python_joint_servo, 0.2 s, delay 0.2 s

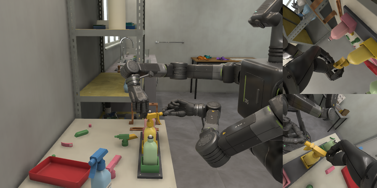R joints 88 34 -80 72 120 -89 -78, 496 -142 192, 0 -1 -100, -44 90 0, 0, tips 16 45 124, 24 51 125, 6 50 125, -10 40 63, -21 39 57. L joints 48 -17 -94 93 -43 -97 -10, 386 -192 188, 90 45 -1, -45 90 0, 0, tips 14 -44 123, 24 -50 125, 6 -52 125, -10 -41 59, -21 -40 54. Torso joints 297. Base. Camera 481 855 564, 2 -97 -26, -100 -2 0
right.servo_j([1.529, 0.595, -1.391, 1.251, 2.095, -1.554, -1.355])
right.gripper.move(0.000)
right.move_thumb(0.016, 0.045, 0.124)
right.move_index(0.024, 0.051, 0.125)
right.move_middle(0.006, 0.050, 0.125)
right.move_ring(-0.010, 0.040, 0.063)
right.move_little(-0.021, 0.039, 0.057)
left.servo_j([0.837, -0.298, -1.643, 1.621, -0.754, -1.689, -0.181])
left.gripper.move(0.000)
left.move_thumb(0.014, -0.044, 0.123)
left.move_index(0.024, -0.050, 0.125)
left.move_middle(0.006, -0.052, 0.125)
left.move_ring(-0.010, -0.041, 0.059)
left.move_little(-0.021, -0.040, 0.054)
torso.move(0.297)
base.move(0.000, 0.000, 0.000)

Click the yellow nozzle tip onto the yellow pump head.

right.servo_j([1.526, 0.608, -1.389, 1.273, 2.095, -1.544, -1.341])
right.move_thumb(0.015, 0.047, 0.123)
right.move_index(0.024, 0.050, 0.124)
right.move_middle(0.006, 0.049, 0.124)
right.move_ring(-0.010, 0.041, 0.060)
right.move_little(-0.021, 0.040, 0.054)
left.servo_j([0.803, -0.284, -1.611, 1.632, -0.785, -1.649, -0.211])
left.move_thumb(0.016, -0.045, 0.123)
left.move_index(0.023, -0.049, 0.124)
left.move_middle(0.006, -0.052, 0.124)
left.move_ring(-0.010, -0.041, 0.060)
